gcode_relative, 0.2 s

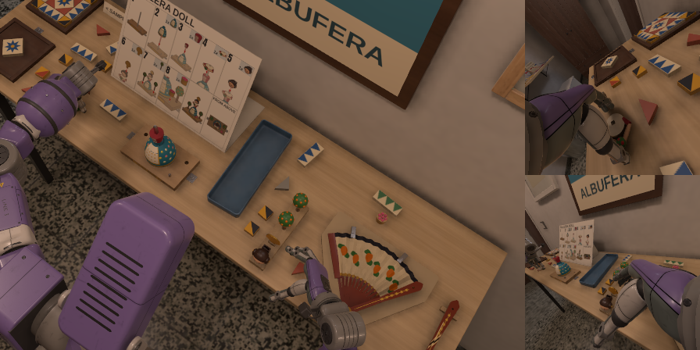R 441 -171 156, -18 68 -71, 97 26 0, 96, tips 15 -12 123, 21 106 124, 4 106 125, -13 107 122. L 531 614 21, 0 0 -100, 10 -99 0, 86, tips 15 4 124, 24 -97 125, 6 -98 125, -10 -40 66. Base. Camera 65 -292 1383, 40 22 -89, 58 -81 6

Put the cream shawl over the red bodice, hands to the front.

T2 G91 G1 X-0.3 Y-0.4 Z-5.8 A0.0 B0.0 C0.0 S86.3
